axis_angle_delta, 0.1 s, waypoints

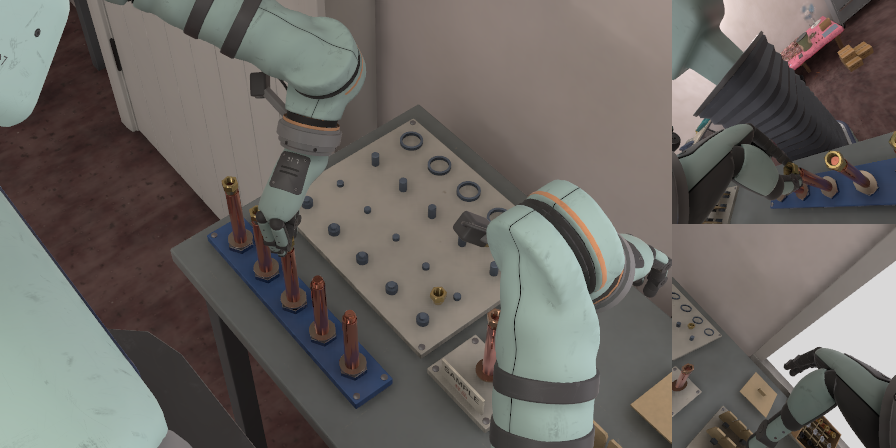R 449 -130 269, 0 0 -100, 100 0 0, 81, tips 13 -10 103, 18 89 104, 3 90 105. L 347 201 118, 0 -1 -100, 87 49 0, 5, tips 13 -26 105, 13 -50 106, 5 -37 54. Base. Camera 2 -404 998, 35 52 -78, 79 -61 -4

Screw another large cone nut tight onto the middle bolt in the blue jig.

right position: -0.1 0.0 0.0; rotation: 0.67 -0.73 0.11 0.1; thumb: 0.0 0.0 0.0
left position: 0.0 0.0 0.0; rotation: 0.02 0.00 -1.00 27.4; gripper: 0.0; thumb: 0.1 -1.1 -0.3; index: 0.2 1.2 -0.4; middle: 0.0 0.0 0.0
base: 0.0 -0.1 0.0
